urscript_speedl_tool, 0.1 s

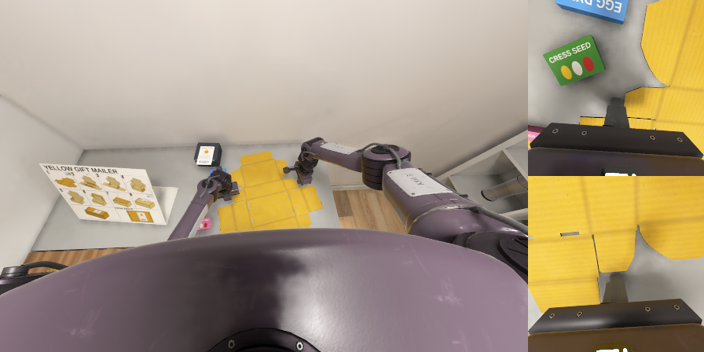R 186 831 403, 1 100 0, -25 0 97, 0. L -172 831 311, -1 100 1, 97 1 25, 0. Base. Camera 843, 0 89 46, 100 0 0

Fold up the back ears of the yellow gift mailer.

speedl(in_tool([0.042, 0.000, -0.001, 0.00, 0.00, 0.00]), a=5) # right
rq_move(254) # right
speedl(in_tool([0.000, 0.040, 0.000, 0.00, 0.00, 0.00]), a=5) # left
rq_move(255) # left
set_base([0.000, 0.000, 0.00])
